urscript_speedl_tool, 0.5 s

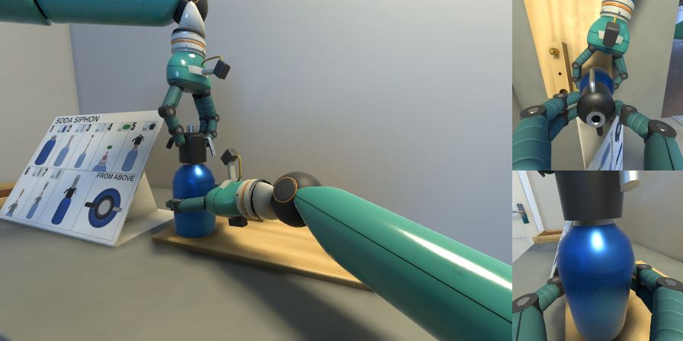R -126 117 407, -77 17 61, 62 0 78, 72, tips 0 -45 145, 12 43 146, -12 45 146. L -124 -3 403, -1 100 0, -46 0 -89, 42, tips 0 29 145, 12 -30 146, -12 -30 146. Base. Head 23 8. Camera 196, 0 15 99, 100 0 0

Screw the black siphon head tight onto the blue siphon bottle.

speedl(in_tool([0.000, 0.000, 0.000, 0.00, 0.00, 0.00]), a=5) # right
rq_move(140) # right
set_thumb([0.000, 0.000, 0.000]) # right
set_index([0.000, 0.000, 0.000]) # right
set_middle([0.000, 0.000, 0.000]) # right
speedl(in_tool([-0.001, 0.001, -0.001, 0.00, 0.01, 0.61]), a=5) # left
rq_move(164) # left
set_thumb([0.000, 0.063, 0.022]) # left
set_index([0.000, -0.054, 0.014]) # left
set_middle([0.000, -0.053, 0.014]) # left
set_base([0.000, 0.000, 0.000])
set_head([0.00, 0.00])
